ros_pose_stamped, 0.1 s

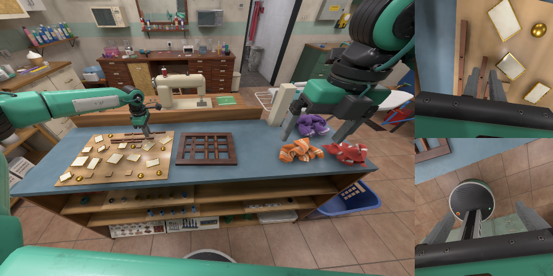R 385 -218 315, 0 0 -100, 0 -100 0, 110. L 656 351 53, 0 0 -100, -99 -14 0, 18. Base. Camera 138 5 531, 72 5 -69, 6 -100 0
right_pose: {position: {x: 0.3849, y: -0.2179, z: 0.3148}, orientation: {x: 1.000, y: 0.000, z: -0.001, w: 0.000}}
right_gripper: {position: 0.1100}
left_pose: {position: {x: 0.6557, y: 0.3505, z: 0.0527}, orientation: {x: 0.754, y: -0.657, z: 0.000, w: 0.003}}
left_gripper: {position: 0.0183}
base: {forward: 0.0000, left: 0.0000, turn_left: 0.000}

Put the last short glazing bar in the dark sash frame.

right_pose: {position: {x: 0.3848, y: -0.2179, z: 0.3148}, orientation: {x: 1.000, y: 0.000, z: -0.001, w: 0.000}}
left_pose: {position: {x: 0.6567, y: 0.3507, z: 0.0457}, orientation: {x: 0.754, y: -0.657, z: 0.000, w: 0.003}}
base: {forward: 0.0000, left: 0.0001, turn_left: 0.000}
